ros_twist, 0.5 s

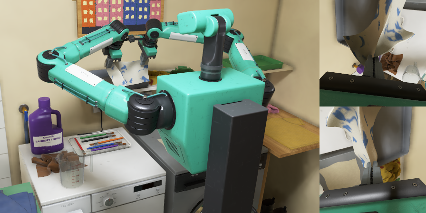R 664 -43 486, 50 0 -86, 86 1 50, 3. L 667 130 488, 51 1 -86, -86 1 -51, 3. Base. Camera -952 776 991, 80 -46 -38, -48 -88 5

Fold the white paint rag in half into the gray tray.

right_twist: {linear: {x: 0.157, y: -0.023, z: 0.026}, angular: {x: 0.01, y: -0.27, z: 0.00}}
right_gripper: {position: 0.000}
left_twist: {linear: {x: 0.157, y: -0.026, z: 0.027}, angular: {x: 0.01, y: -0.26, z: -0.01}}
left_gripper: {position: 0.000}
cmd_vel: {linear: {x: 0.000, y: 0.000}, angular: {z: 0.000}}
